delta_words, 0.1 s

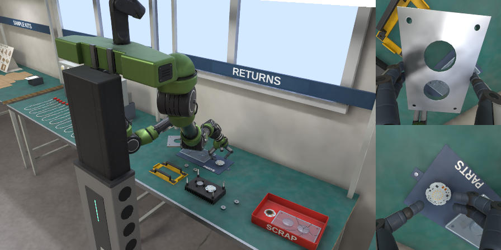R 193 1038 1578, 1 100 0, -100 1 -8, 48, tips 0 -33 129, 12 32 130, -12 32 131. L -26 931 1621, 1 100 -1, 1 1 100, 121, tips 0 69 146, 12 -69 147, -12 -69 147. Base. Camera 1862, 0 45 89, 100 0 0

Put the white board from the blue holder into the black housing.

R down 2 tipaway 0 open 1t500500500i500500500m500500499 L right 0 close 15t500476504i500523504m500520504
